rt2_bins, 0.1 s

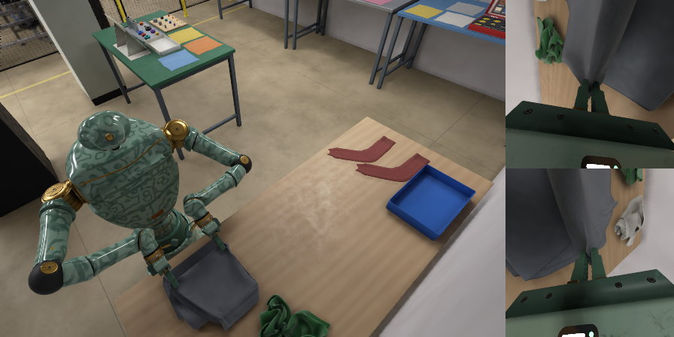R 485 -110 917, 68 -1 -73, 73 -1 68, 8. L 495 109 918, 68 0 -73, -73 4 -68, 7. Base. Camera 1004 -97 1975, -52 41 -75, 68 73 -6

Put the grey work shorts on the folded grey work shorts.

0 121 128 123 128 125 128 237 122 128 123 128 125 128 238 128 128 128
